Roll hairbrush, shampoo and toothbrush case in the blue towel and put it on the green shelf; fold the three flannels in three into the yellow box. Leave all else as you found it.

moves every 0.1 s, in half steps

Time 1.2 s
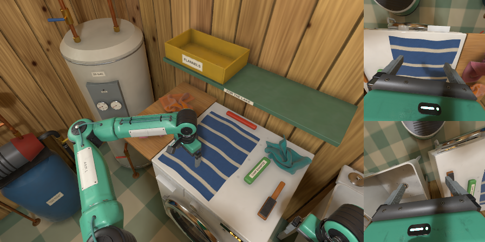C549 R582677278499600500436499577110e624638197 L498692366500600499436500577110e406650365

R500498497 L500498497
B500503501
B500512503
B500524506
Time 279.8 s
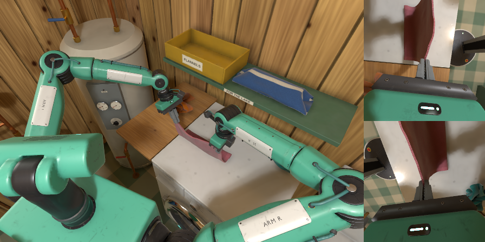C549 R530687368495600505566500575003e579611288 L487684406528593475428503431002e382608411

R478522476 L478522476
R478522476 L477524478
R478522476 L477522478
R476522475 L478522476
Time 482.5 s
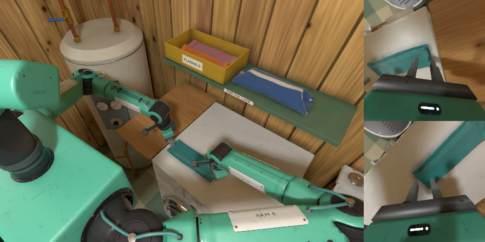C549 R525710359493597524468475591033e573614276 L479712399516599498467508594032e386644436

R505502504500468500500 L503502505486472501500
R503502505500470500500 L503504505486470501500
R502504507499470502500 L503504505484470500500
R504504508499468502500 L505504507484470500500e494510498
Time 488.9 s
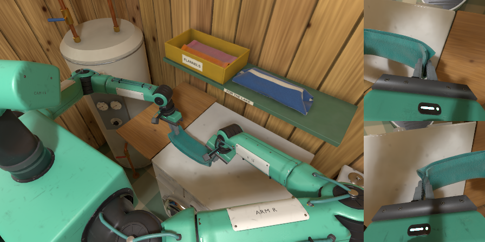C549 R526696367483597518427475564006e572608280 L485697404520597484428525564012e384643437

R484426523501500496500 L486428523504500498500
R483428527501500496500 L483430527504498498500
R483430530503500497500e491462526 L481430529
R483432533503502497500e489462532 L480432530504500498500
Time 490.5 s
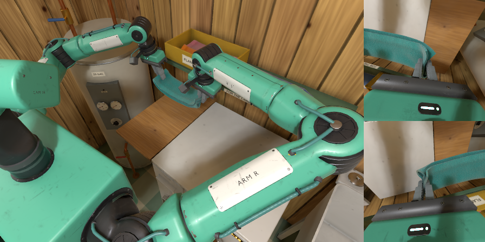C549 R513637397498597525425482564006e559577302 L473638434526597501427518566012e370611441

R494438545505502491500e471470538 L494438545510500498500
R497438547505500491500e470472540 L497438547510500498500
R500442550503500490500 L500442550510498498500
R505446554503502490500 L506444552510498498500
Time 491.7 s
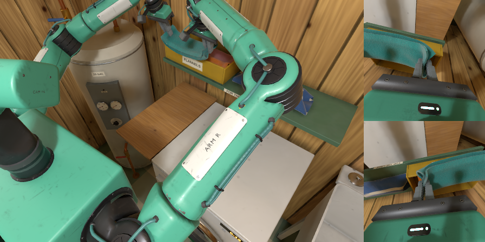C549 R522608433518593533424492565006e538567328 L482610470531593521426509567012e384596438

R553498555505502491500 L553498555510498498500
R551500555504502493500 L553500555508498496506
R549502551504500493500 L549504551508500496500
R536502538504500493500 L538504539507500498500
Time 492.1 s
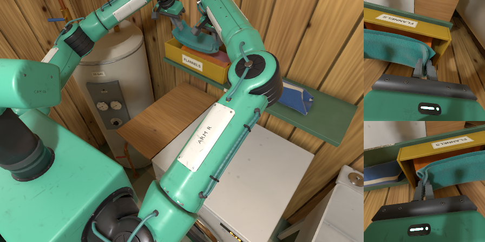C549 R535609448524591535424494565006e532571337 L495610485532591527426506567012e397595435

R522502524 L525502523
R511498509 L511500509
hold
L498498496
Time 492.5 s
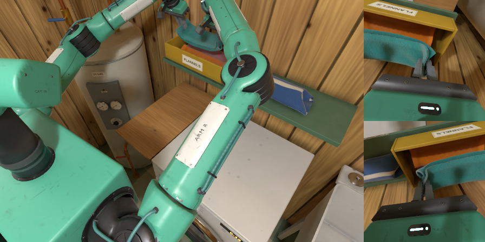C549 R539609452525590536424495565006e531573340 L498611488533590529426505567012e402595433

hold
hold
R500500497
L501498496
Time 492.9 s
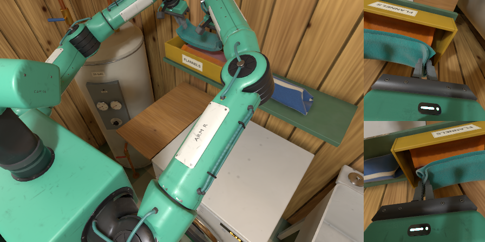C549 R539610452525590536424495565006e531573340 L498611488533590529426505567012e402595433

R499500494 L502498494
Le505492494
hold
hold
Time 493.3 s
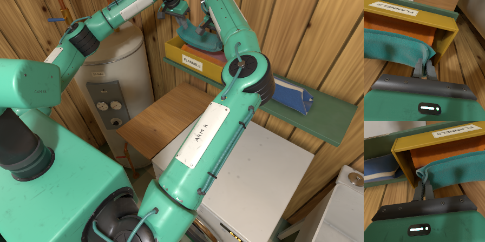C549 R539610452525590536424495565006e531573339 L499611488533590529426505567012e402593433

hold
hold
hold
hold
R506500502 L503500503
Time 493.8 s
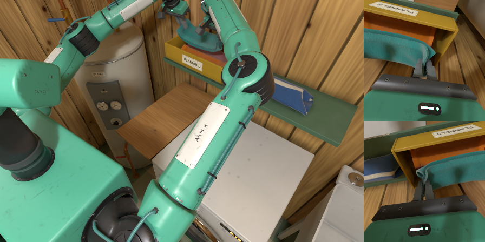C549 R539610452525590536424495565006e531573339 L499611488533590529426505567012e402593433

R512504507500500497500 L508504509
R517508514 L514508514502498501500
R520512519 L517512517
R522516518 L517516517
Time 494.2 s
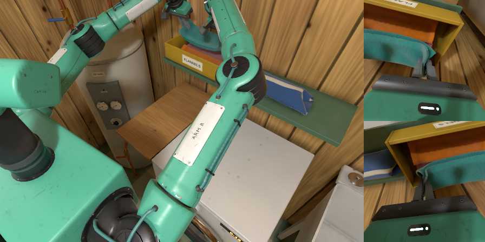C549 R543612456526590536424496565006e528576343 L502614493532590529426505567012e407594431

R518518515 L517518517503500500500
R517520514500500497500 L516520516
R515524513 L513524513
R512526510497502497500 L509526510502498501500
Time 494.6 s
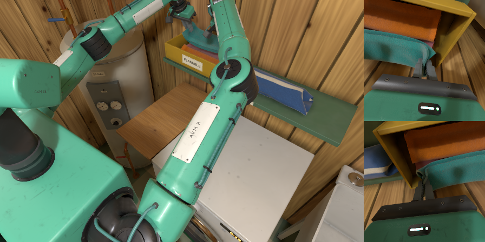C549 R547618460527590535424497565006e526581347 L506619497532590530426504567012e414595429

R509528508 L509528508502498504500
R506530505497500500500 L506530505
R504530501497500500500 L504532501500500503500
R503532500497500497500 L500534500500500503500
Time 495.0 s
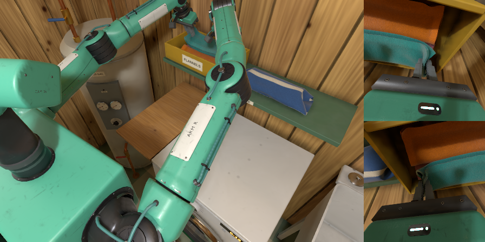C549 R549625462527591533425498566006e523586351 L508626499529591531425502566012e418598427

R501532498497500497500 L498532499502500504500
R498526496496502499500 L497524497500498503500
R498516493 L497514495500498503500
R498504493498500499500 L498506493
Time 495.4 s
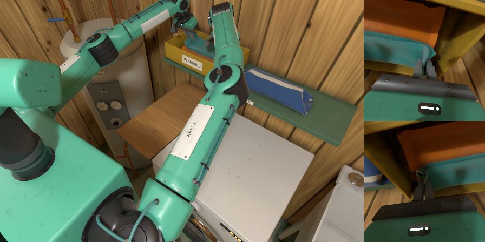C549 R549630462527591531425500566006e523589353 L508631499527591531425500566012e419601427

R499498494
hold
hold
hold
hold
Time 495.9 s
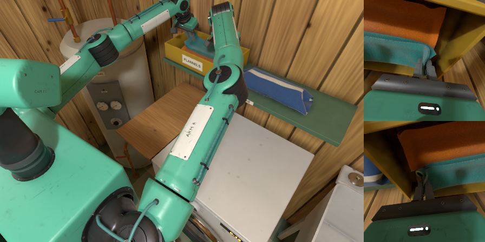C549 R549630462527591530425500566006e522589353 L508632499527591531425500566012e419601427

R498498493 L495496493
R498496490 L494496492
hold
hold
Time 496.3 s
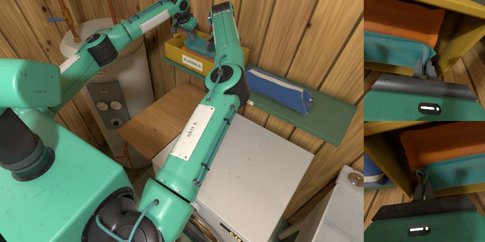C549 R549630462527591530425500566006e523589352 L507631499527591531424500566012e418601427

hold
R501502496500500500516 L495500496497502500510
R502504494502500501534 L493502499497502500528
R506502489 L490500502500502500500
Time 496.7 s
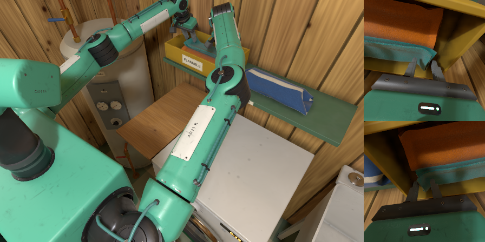C549 R549631462527591531425499566040e524589352 L507632499527592530425500566040e419601427

R509498486 L489498504
R506496487 L492496501
R501496493
R498496496 L495496493
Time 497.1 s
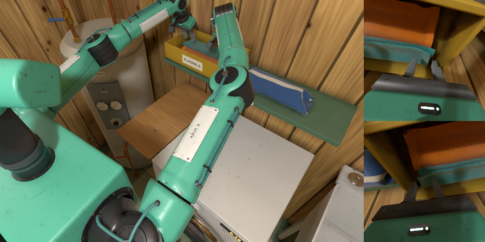C549 R551630461527591531425500566040e526588350 L506631500527592530426500567040e419601427

R497492495 L494492495
R495478488 L489478491
R493462484 L486462486
R488456480 L483456483
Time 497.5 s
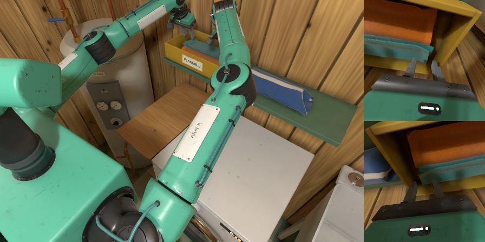C549 R550625459527591531425499566040e526586349 L504626499527592530425500567040e416599428

R485458480 L483458480
R484462479 L481460479
R482464477 L481462479e485480503
R481464476 L481464476
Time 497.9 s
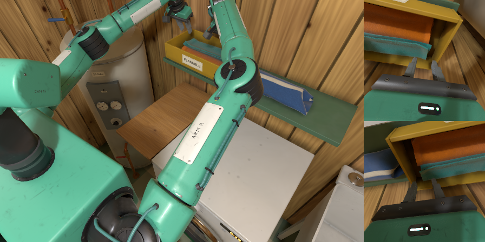C549 R546617455527591531425500566040e528580345 L501618495527591530425500567040e411595430

R481466473 L478464474
R477468471 L475468471
R476472472499500502500 L476472472
R482478477 L482478477
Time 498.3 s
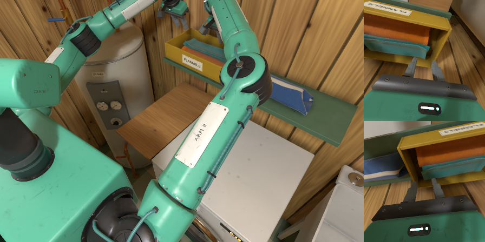C549 R542610450527591531425500566040e530575341 L496611490527591530425500567040e404593432

R487486484 L487486484
L492494491
hold
L500498497
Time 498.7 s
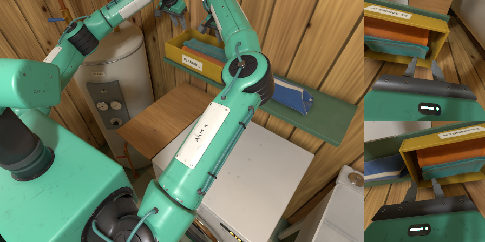C549 R541609449526591531425499566040e531573340 L495610489527592530425500567040e401593433

hold
R496498492500500500504 L498496493500500500505
R490498474e506490489 L487496479499500502500
R484496453496500502508 L475494461497500503507
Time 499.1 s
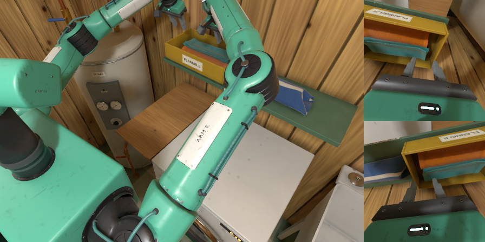C549 R540609445526592530425500566052e532572337 L493610487526592529425500567052e400593434

R478496432495500503500 L464492444496500505500
R476498420495500506508 L456492434496500505508e457502514
R478498414495500506500 L455494432493500505500e457500511
R479498412493500505509 L458496431492500506509e465500507
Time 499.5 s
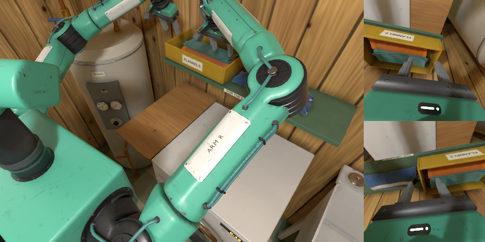C549 R535609428523594527425500566069e540567325 L484609473523594526425500567069e389593436

R482500412492502506500 L461498434492500506500e469502506
R486500413492502506507 L464498437493498505507
R492502413492500506500 L466500438493498505500
R495504412493500505507 L467504439495500506507
